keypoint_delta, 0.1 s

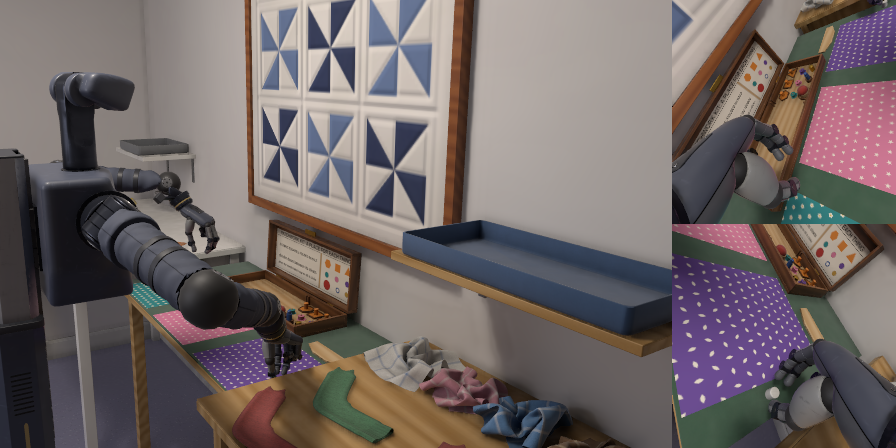R -127 671 1353, 0 100 -1, 30 0 95, 26, tips 15 27 125, 24 67 125, 6 67 125, -10 40 66, -21 39 60. L -408 527 1900, 0 100 0, -98 0 21, 29, tips 14 -25 125, 24 -69 125, 7 -69 125, -10 -40 66, -21 -39 60. Base. Camera 705, 0 23 97, 100 -1 0

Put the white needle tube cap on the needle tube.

R500512500501500504499500496t500500500i500500500m500500500r500500500l499500499 L500500500496500501504500499t500500500i500500500m500500500r500500500l500500500 B500500500
